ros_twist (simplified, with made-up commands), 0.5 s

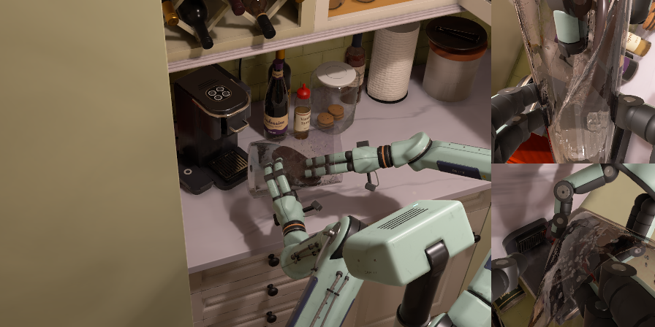R 672 -221 194, 51 78 -36, -45 60 67, 52, tips 0 -62 177, 15 21 191, -15 5 188. L 710 -137 167, 96 -26 11, -3 -46 -89, 62, tips 0 44 176, 15 -41 178, -15 -39 177. Camera -493 481 1493, 67 -28 -69, -39 -92 0

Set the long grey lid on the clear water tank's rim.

right_twist: {linear: {x: -0.002, y: -0.003, z: 0.002}, angular: {x: -0.01, y: 0.01, z: 0.00}}
right_gripper: {position: 0.050}
right_thumb: {thumb_x: 0.000, thumb_y: 0.000, thumb_z: 0.000}
right_index: {index_x: 0.000, index_y: 0.000, index_z: 0.000}
right_middle: {middle_x: 0.000, middle_y: 0.000, middle_z: 0.000}
left_twist: {linear: {x: 0.000, y: 0.000, z: 0.000}, angular: {x: 0.00, y: 0.00, z: 0.00}}
left_gripper: {position: 0.047}
left_thumb: {thumb_x: 0.000, thumb_y: 0.000, thumb_z: 0.000}
left_index: {index_x: 0.000, index_y: 0.000, index_z: 0.000}
left_middle: {middle_x: 0.000, middle_y: 0.000, middle_z: 0.000}
